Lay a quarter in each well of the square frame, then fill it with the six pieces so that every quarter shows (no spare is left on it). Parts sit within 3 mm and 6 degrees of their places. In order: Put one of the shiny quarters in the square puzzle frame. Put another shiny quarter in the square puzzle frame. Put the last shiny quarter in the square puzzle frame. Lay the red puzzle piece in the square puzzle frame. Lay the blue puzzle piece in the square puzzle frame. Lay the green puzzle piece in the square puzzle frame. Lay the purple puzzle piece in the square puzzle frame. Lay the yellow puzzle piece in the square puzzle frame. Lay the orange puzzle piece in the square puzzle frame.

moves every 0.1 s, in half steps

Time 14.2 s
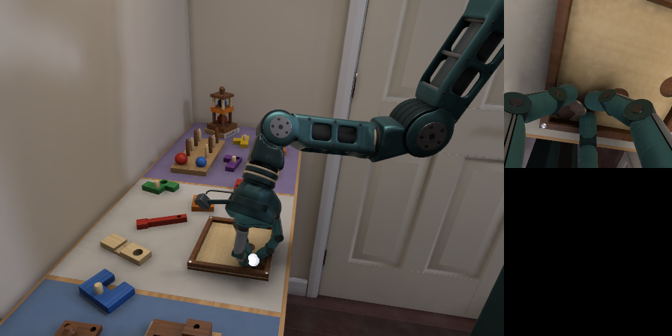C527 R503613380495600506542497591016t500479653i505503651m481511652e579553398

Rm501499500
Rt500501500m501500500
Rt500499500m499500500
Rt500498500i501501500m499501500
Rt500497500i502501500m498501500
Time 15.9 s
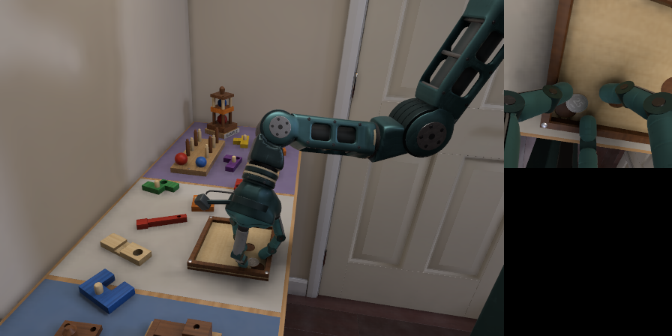C527 R503613380497600505542497591033t500474652i519511652m478513652e578553398

R501488496480500486500
R504494493472500480500
R504496493470500480500t500499500i501501500m499501500
R505498494471500481500t500501500i500500499m501500500
R504502496480500486500t500501500
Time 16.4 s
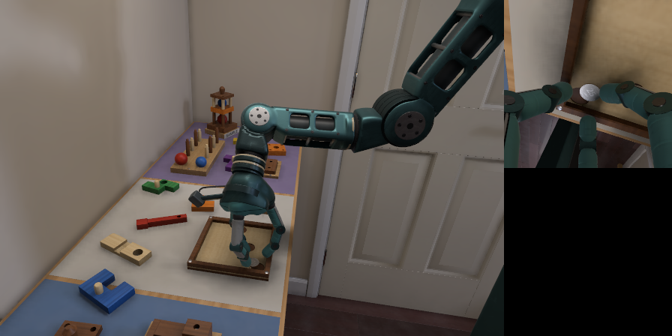C527 R505611377513597481542512590033t500474652i519511652m477513652e570549402

R503506497488500492500t500501500i499500500
R504508496
R504506493
R507504490
R510502490
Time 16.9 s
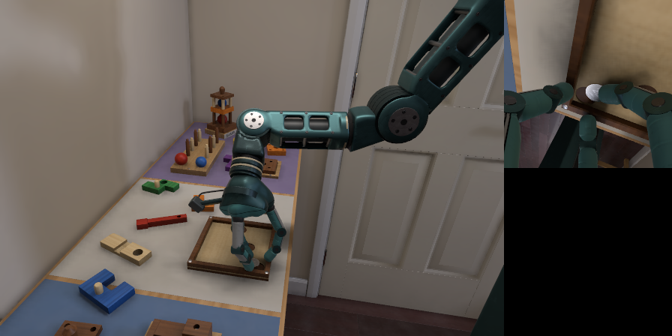C527 R506612375517596476543515589031t500475652i518510651m478512652e569549402

R510500490
R508500488
R508502488
R507500490
R504496496
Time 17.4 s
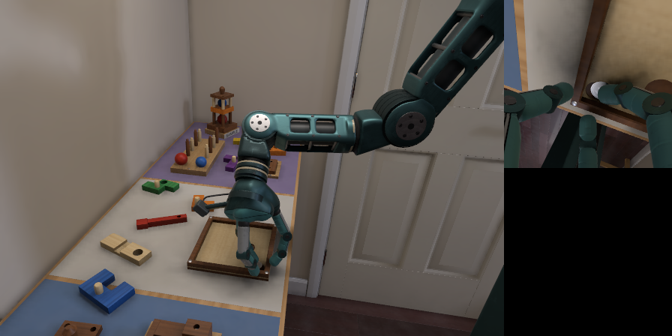C527 R508612373517596476543515589031t500475652i518510651m478512652e572550401

R503494500
R504494507
R506494511t500501501i503502501m500500501
R505496510t500501500i501500500m501500500
hold
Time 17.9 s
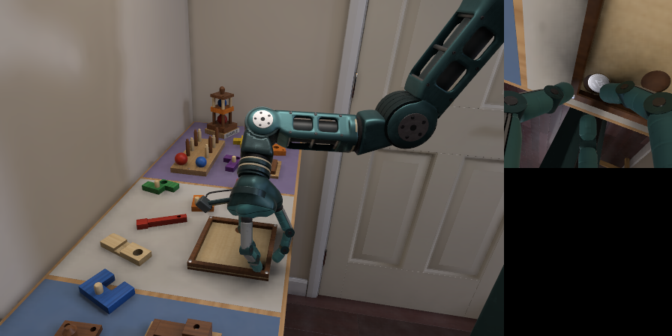C527 R510611374517596476543515589032t500475652i520511652m478512652e573551402

R500500500i501501500m501500500
hold
hold
R493498504
R487498507
R489504506
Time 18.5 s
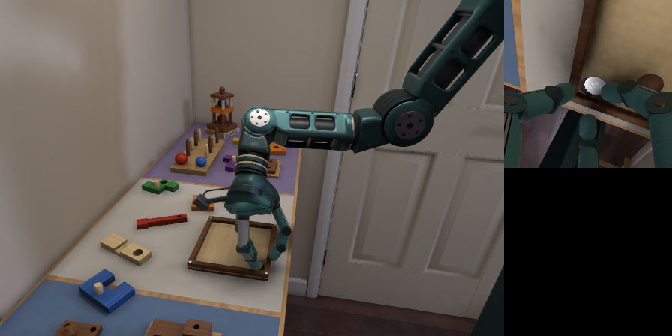C527 R508611375517596476543515589032t500476652i521512652m479512652e572550402

R494512503
R498510496
R504504490
R508502486
R508500488
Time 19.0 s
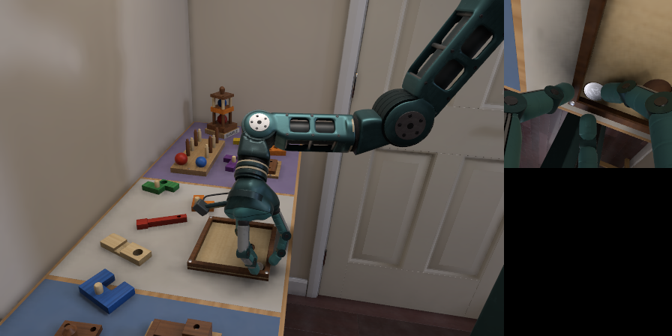C527 R508612373517596476543515589032t500476652i521512652m479512652e571550402

R505496494
R503494500
R504494507
R506494511
R505496510
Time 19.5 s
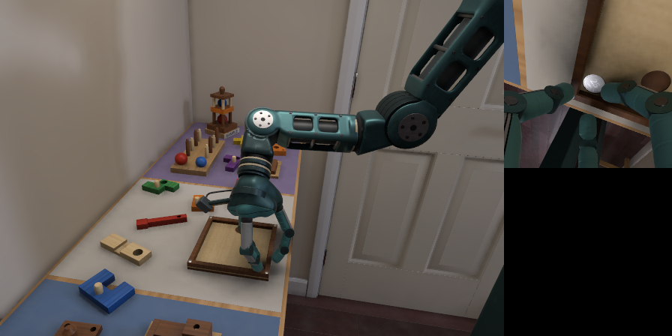C527 R510611374517596476543515589032t500476652i521512652m479512652e573551402

hold
R500500500
hold
R499498499
R500482500
R502466504503498503500t500499501i501501501m499501501
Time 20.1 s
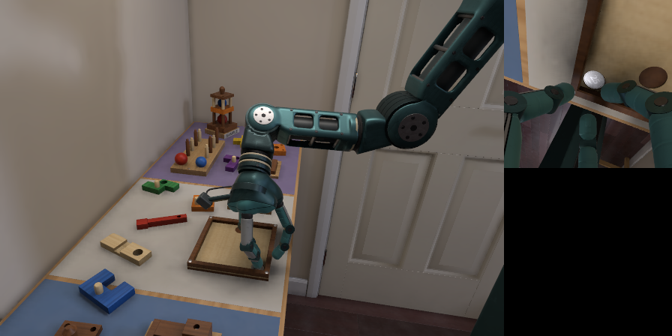C527 R510608375517596476543515589032t500476652i521512652m479512652e573551402

R505460518512492508500
R508458535522484515500
R510468551529476522500
R512482560533472529500
R515492566535470533500
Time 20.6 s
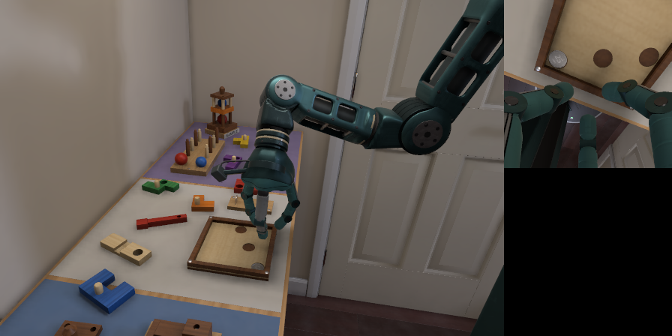C527 R511600386501600498526502597034t500475653i522513653m478513653e580553402

R515498566534470534500
R515500566531470537500
R515502569529470539500
R515502569527470542500
R513502568524470542500
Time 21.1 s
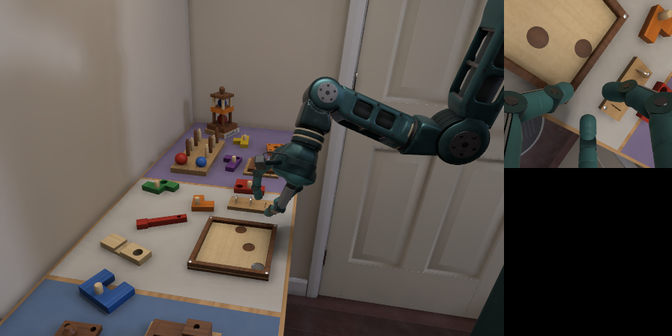C527 R514600407458588521500477597034t500475653i522513653m478513653e600558402

R513504568523470543500
R513504568521470545500
R512506563515472542500
R510506556511474538500
R507506542509482528500
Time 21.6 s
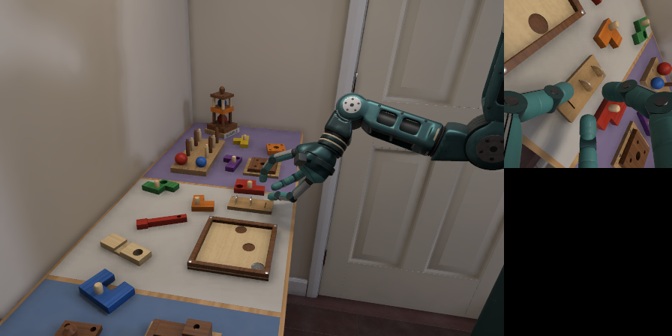C527 R516601424424563516487462591034t500475653i522513653m478513653e615558398

R504506528506488520500
R502504513505494510500
R500502503
R499500499500500500500
hold
R500500500
R499502501
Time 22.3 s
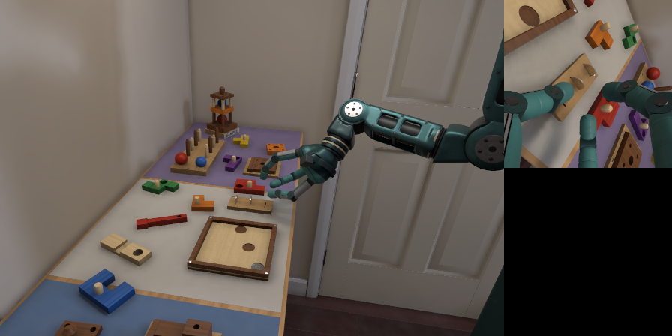C527 R516601426419557514487459590034t500475653i522513653m478513653e615558397

R483506503
R468512505
R456518508
R454524511
R465524508501498499500
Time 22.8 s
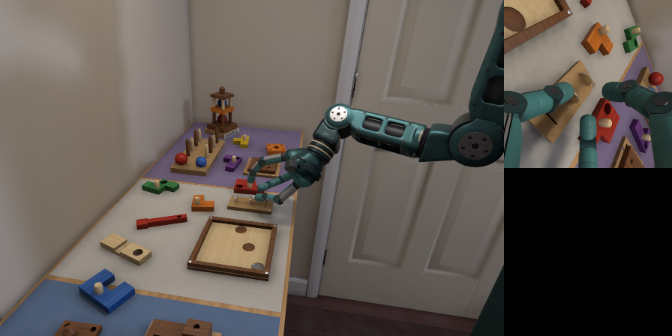C527 R507605428419557514487459590034t500475653i522513653m478513653e608559402

R479524505
R490524502500500500500
R494520500
R497514500
R499508501
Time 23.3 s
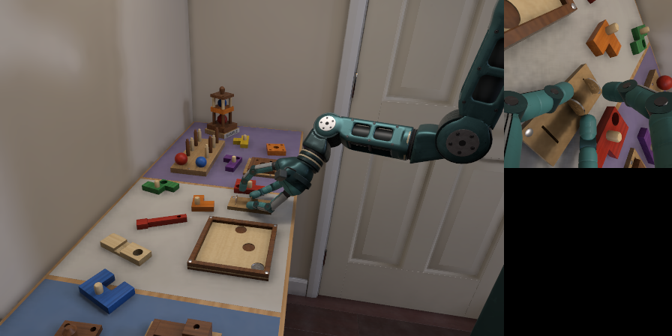C527 R504611429419557514486458590034t500475653i522513653m478513653e604558404

hold
hold
Rt500503500i497498500m503498500
Rt500505500i495497500m505497500
Rt500505500i495497500m505497500
Rt500505500i495497500m506497500
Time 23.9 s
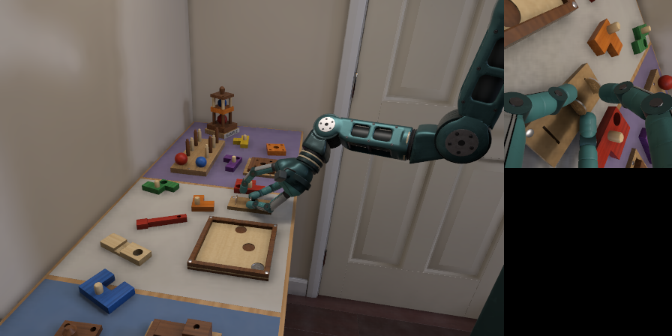C527 R504611429419557514486459590026t500479653i518510653m481511653e604558404

Rt500500499i495497500m501499499
Ri495497500
Rt500499499i494497499
Ri494497499
Ri495497499
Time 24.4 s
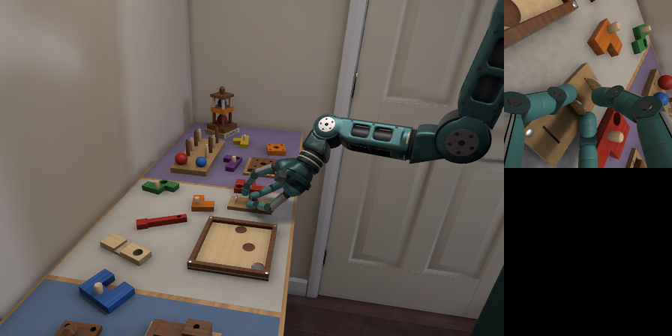C527 R504611429419557514486459590021t500478652i511506653m481511653e604558404

Ri496497500
Ri496498500
Ri496498500
Rt500501500i499499499m503498499
hold
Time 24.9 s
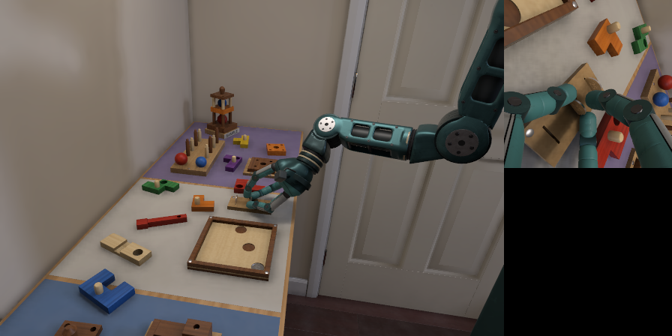C527 R504611429419557514486458590016t500478652i505503652m481511653e604558404

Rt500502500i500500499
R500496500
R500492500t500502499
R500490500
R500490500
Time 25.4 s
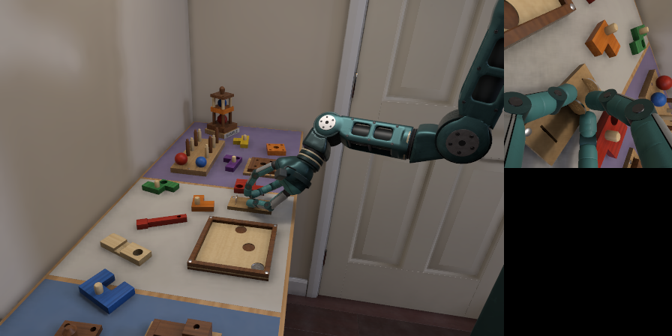C527 R504610429419557514486458590015t500479652i505503651m483510652e604558404

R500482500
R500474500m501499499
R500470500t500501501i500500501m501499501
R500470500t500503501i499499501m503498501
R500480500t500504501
